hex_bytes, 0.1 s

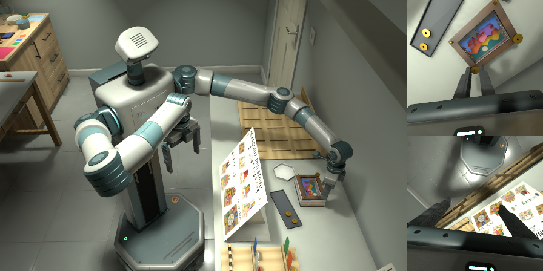R -99 891 861, 0 100 0, 71 0 71, 128. L 501 1147 882, 0 100 -1, 51 1 86, 19. Base. Camera 1227, -2 67 75, 100 3 0

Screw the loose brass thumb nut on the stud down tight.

800800800800800800000800800800803803AA7FFF800800800
